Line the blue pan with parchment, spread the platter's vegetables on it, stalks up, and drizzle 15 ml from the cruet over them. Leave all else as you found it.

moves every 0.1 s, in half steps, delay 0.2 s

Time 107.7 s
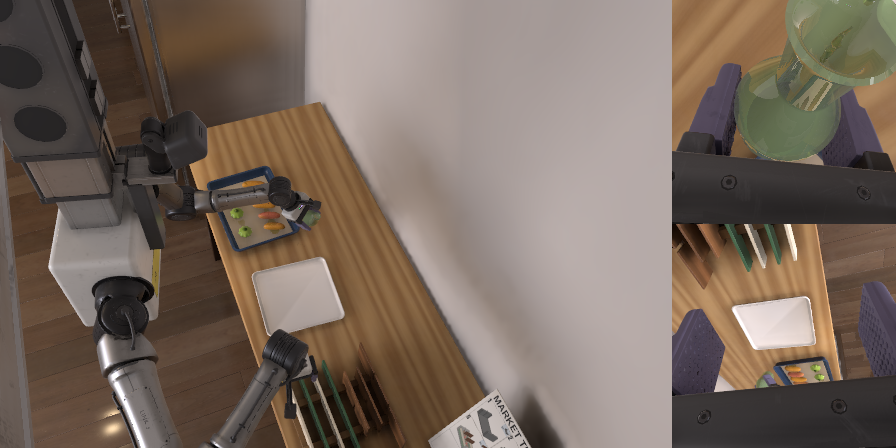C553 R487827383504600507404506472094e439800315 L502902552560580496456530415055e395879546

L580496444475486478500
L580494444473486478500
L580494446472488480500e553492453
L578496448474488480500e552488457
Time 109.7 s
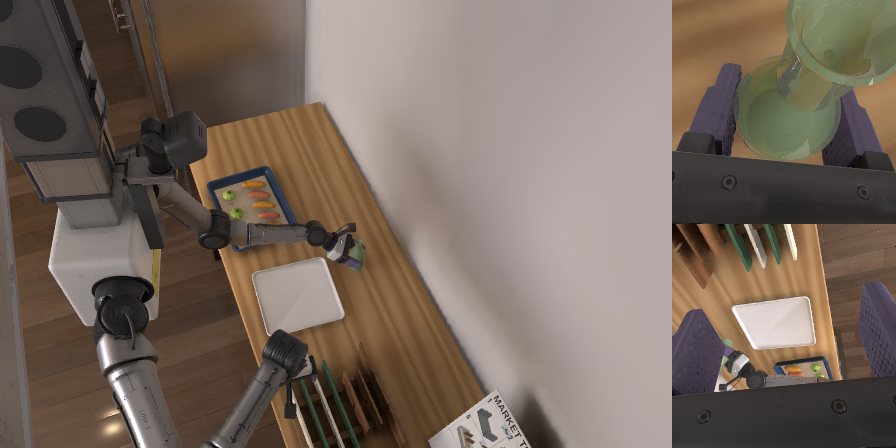C553 R487827383504600507404506472094e439800315 L540916526585550483480500402055e421876524

L500500500500500500515
hold
hold
hold
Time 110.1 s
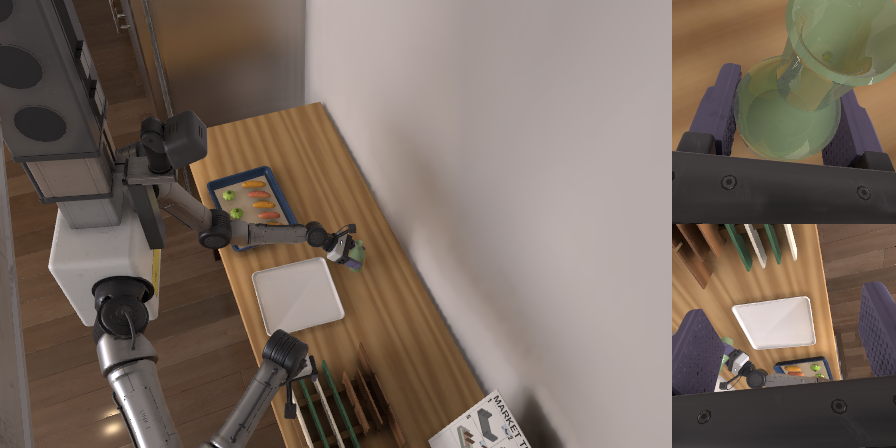C553 R487827383504600507404506472094e439800315 L540916526585550483480500402055e421876524

hold
hold
L498502500500500500515
L481496503
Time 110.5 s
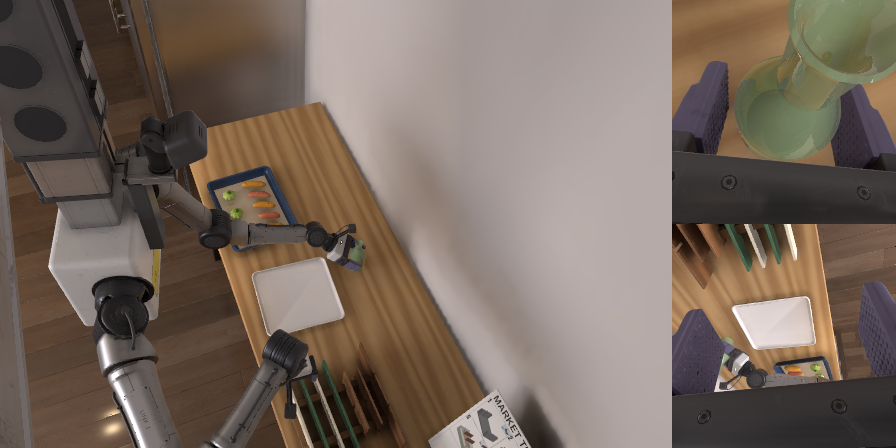C553 R487827383504600507404506472094e439800315 L540916526585550483480500402070e421876524

L456486508e449524507
L429478517
L414472523
L413460528500496500500
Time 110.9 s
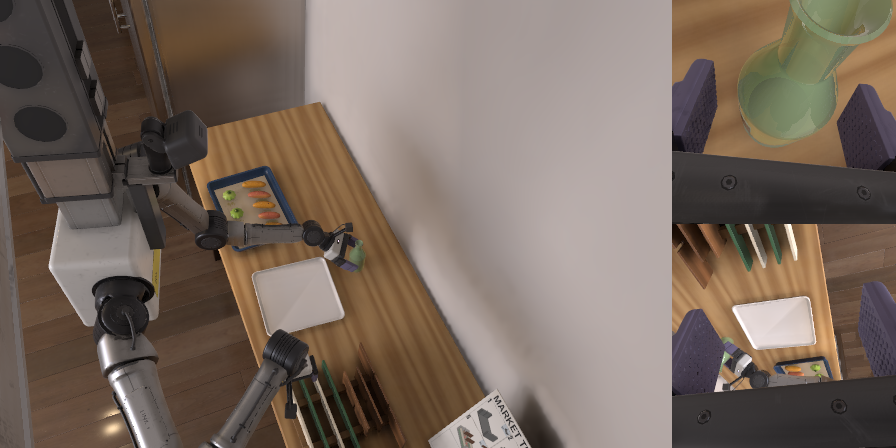C553 R488827382504600507404506472094e439800315 L536915527585550483480500402085e416878524

L418452535500492498500
L424446542498488498500
L427442545498486498500
L429440545501486496500e445508474
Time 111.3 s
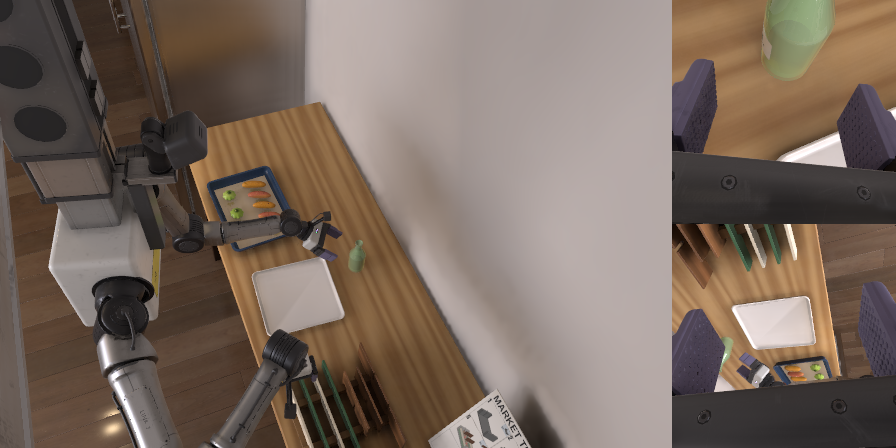C553 R487827383504600507404506472094e439800315 L517907533586550486483500401085e397884524

L432444543501488496500e449506475
L441452536498490498500
L453460532500492498500e472502486
L471474520500494498500e486500482
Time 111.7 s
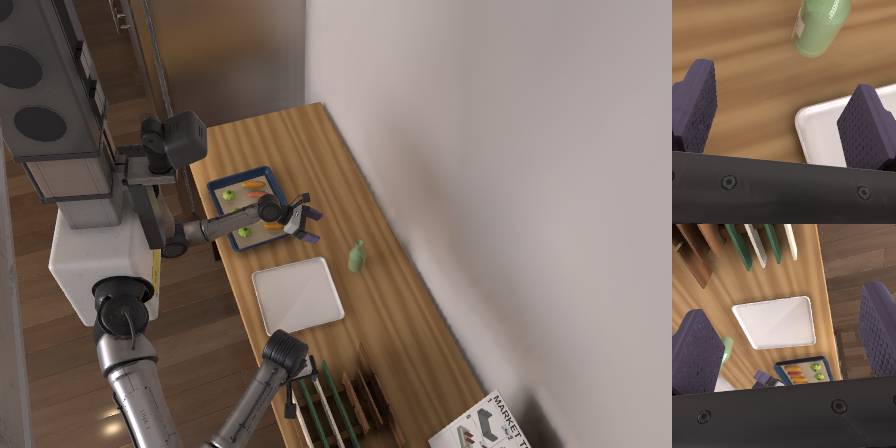C553 R487827382504600507404506472094e439800315 L501894543588548494493500400085e384886520

hold
hold
hold
hold
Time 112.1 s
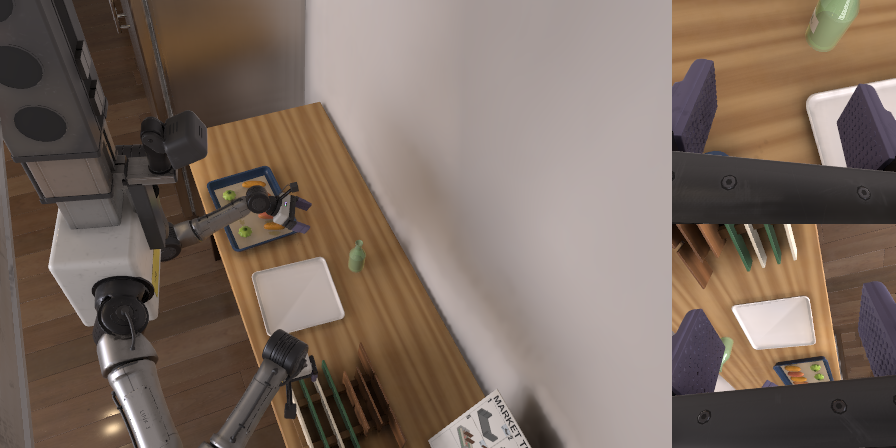C553 R487827382504600507404506472094e439800315 L494889547588547497497500400085e380886518

hold
hold
hold
hold
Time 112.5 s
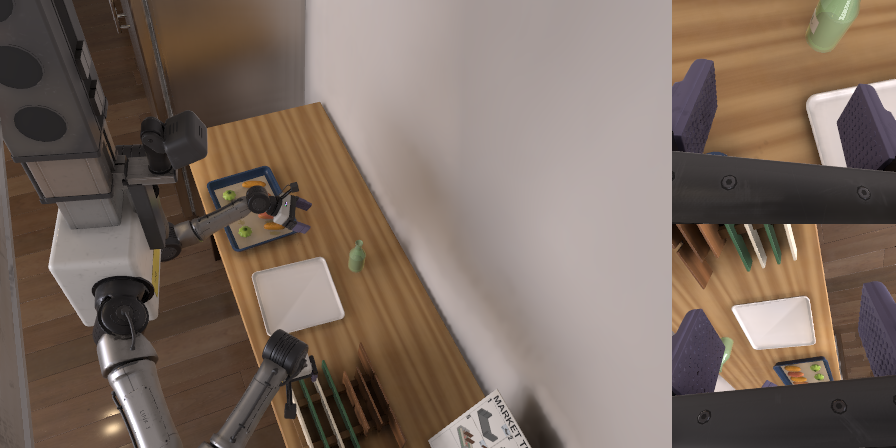C553 R487827383504600507404506472094e439800315 L495889547588547498497500400085e380886518

hold
hold
hold
hold
